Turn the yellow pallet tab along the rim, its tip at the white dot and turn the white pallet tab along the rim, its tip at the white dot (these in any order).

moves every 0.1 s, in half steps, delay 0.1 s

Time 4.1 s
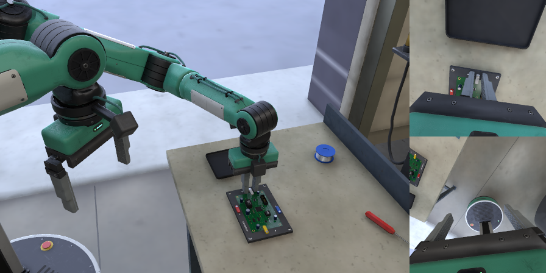C538 R456605358500600500451500413110e384553298 L525675423500600499596500528016e464627493

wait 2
L496496498
L496494498
hold
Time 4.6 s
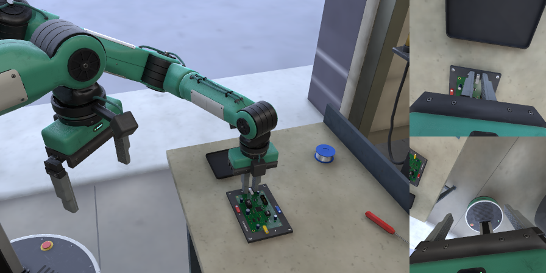C538 R456605358500600500451500413110e384553298 L525675423500600499596500528016e464627493

hold
hold
L498498502500500500484
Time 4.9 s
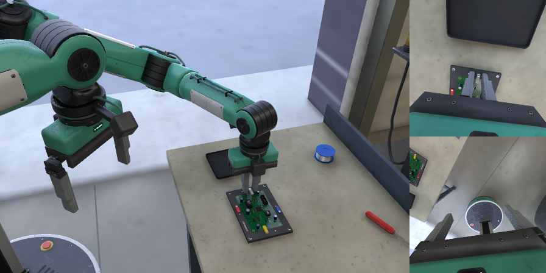C538 R456605358500600500451500413110e384553298 L525674423500600499596500528016e464627493

L498500502
L498500502
